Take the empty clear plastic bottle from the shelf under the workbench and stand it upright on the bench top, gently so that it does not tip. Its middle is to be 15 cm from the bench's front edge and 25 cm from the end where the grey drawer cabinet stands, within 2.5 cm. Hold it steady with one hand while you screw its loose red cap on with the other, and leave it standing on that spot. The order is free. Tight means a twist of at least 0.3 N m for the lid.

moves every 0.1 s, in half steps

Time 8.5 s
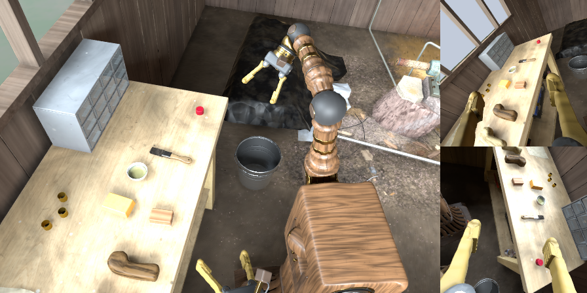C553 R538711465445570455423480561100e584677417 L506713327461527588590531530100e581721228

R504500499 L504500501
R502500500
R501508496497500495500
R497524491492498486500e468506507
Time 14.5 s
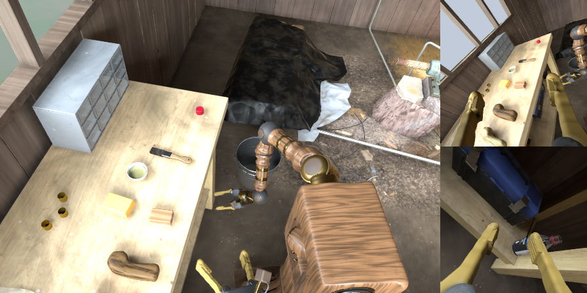C553 R506880460415549518492454589048e564786486 L506713328461527588590531530100e581721228

R472506548486546510500
R472506546486546512500
R472506548486544512500
R472504546486544510500e483526479
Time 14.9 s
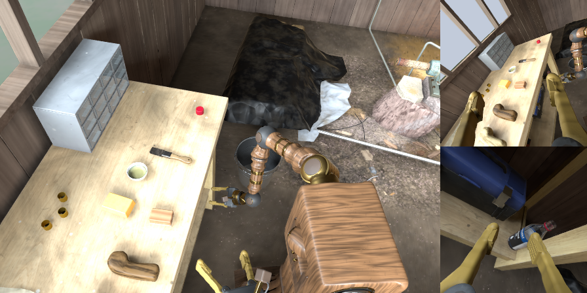C553 R501881468419546536519463591048e561789483 L506713327461527588590531530100e581721228

R474504548486544510500
R472502546486544510500
R472504546486544510500
R472502546486544510500
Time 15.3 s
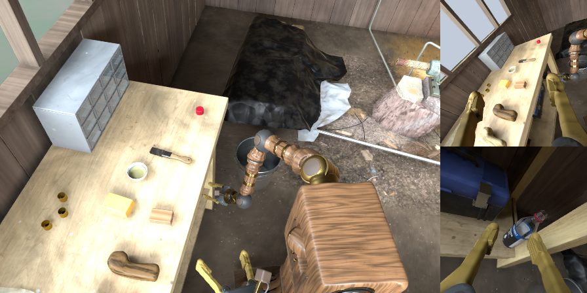C553 R495882476428546553545472585048e559792481 L506713327461527588590531530100e581721228

R474502546486544512500
R474500546486544512500
R474500546486544510500
R472500546486544510500
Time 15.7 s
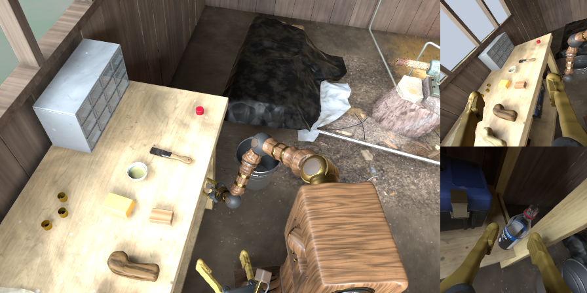C553 R490883484441546566567483572048e556794478 L506713328461527588590531530100e581721228

R474500546486544510500
R474500544484544511500
R474500544484544511500
R474498544486542510500
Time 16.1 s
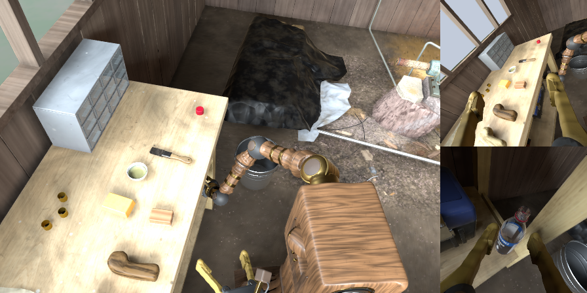C553 R485883492457550575585494553048e553795474 L506713328461527588590531530100e581721228

R479498539488538508500
R485498530491532507500
R490498521493522505500
R496498511495512503500
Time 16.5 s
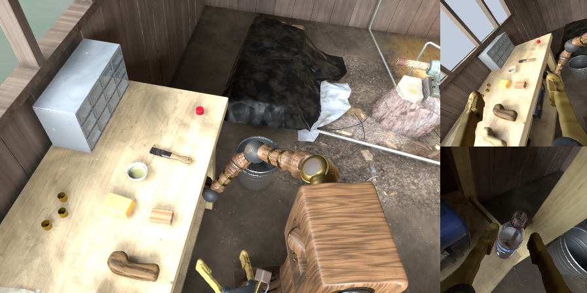C553 R482883497469552579593499537048e549797470 L506713327461527588590531530100e581721228

hold
R502496500
hold
hold
